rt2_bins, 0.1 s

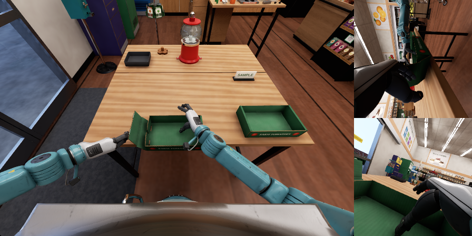R 488 -19 907, 47 49 -73, 84 3 55, 96, tips 15 -11 123, 21 106 124, 4 107 125. L 370 247 935, 75 -7 -66, -14 96 -25, 42, tips 16 -25 125, 21 -79 127, 4 -85 126. Base. Head 0 54. Camera 119 0 1423, 59 0 -81, 0 -100 0

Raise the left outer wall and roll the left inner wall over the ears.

0 128 128 128 128 128 128 0 128 128 128 128 128 128 128 128 128 133 121 130 123 131 124 96 128 131 128 128 125 128 128 126 127 128 128 128 128 128
